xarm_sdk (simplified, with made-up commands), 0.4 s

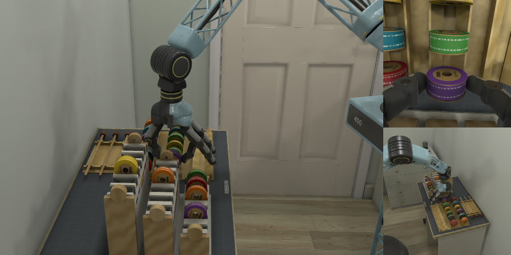R 645 -215 63, 0 -1 -100, -97 26 0, 46, tips 0 -36 175, 30 114 166, 0 33 177, -30 114 166. Base. Camera 854 929 727, -20 -87 -44, -97 22 0
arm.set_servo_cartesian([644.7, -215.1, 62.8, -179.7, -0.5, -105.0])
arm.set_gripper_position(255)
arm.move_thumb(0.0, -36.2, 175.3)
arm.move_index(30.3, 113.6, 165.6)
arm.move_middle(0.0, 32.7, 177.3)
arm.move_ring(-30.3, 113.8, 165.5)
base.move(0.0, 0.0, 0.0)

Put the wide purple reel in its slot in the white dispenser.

arm.set_servo_cartesian([673.9, -204.6, 155.0, -179.8, -0.5, -105.0])
arm.set_gripper_position(173)
arm.move_thumb(0.0, -24.8, 173.0)
arm.move_index(30.3, 100.7, 174.0)
arm.move_middle(0.0, 15.4, 173.1)
arm.move_ring(-30.3, 100.9, 173.9)
